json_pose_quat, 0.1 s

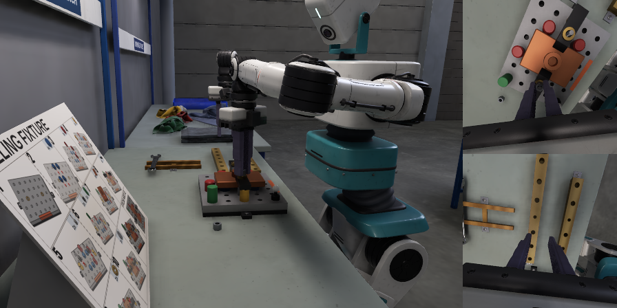R 352 -304 128, 0 0 -100, -100 7 0, 39. L 374 69 101, 0 0 -100, -84 -55 0, 16. Base. Camera 575 950 372, -18 -95 -25, -98 19 2
{"right": {"position": [0.352, -0.304, 0.128], "rotation": [0.000, -0.683, 0.731, -0.002], "gripper": 0.039}, "left": {"position": [0.374, 0.069, 0.101], "rotation": [0.000, -0.879, 0.477, 0.002], "gripper": 0.016}, "base": [0.000, 0.000, 0.000]}

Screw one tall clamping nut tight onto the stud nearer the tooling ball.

{"right": {"rotation": [-0.001, -0.683, 0.730, -0.001]}, "left": {"position": [0.375, 0.069, 0.101], "rotation": [0.000, -0.829, 0.559, 0.002], "gripper": 0.031}}
